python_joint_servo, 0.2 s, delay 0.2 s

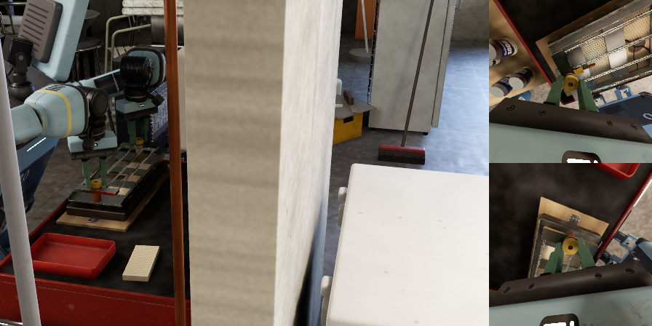R joints 157 37 -102 121 -58 85 135, 379 -131 105, 0 0 -100, -83 -56 0, 27. L joints 133 43 -75 123 113 -104 -132, 377 164 106, 0 -1 -100, -60 -80 1, 28. Torso joints 384. Base. Camera 1052 -1462 798, -20 89 -40, 98 22 1
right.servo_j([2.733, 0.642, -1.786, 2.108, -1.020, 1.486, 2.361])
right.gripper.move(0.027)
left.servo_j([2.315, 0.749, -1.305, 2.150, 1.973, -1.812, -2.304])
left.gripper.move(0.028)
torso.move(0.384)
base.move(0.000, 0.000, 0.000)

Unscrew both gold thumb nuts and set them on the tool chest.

right.servo_j([2.589, 0.659, -1.617, 2.109, -1.083, 1.597, 1.473])
right.gripper.move(0.015)
left.servo_j([2.424, 0.761, -1.429, 2.148, 2.006, -1.739, -1.381])
left.gripper.move(0.015)
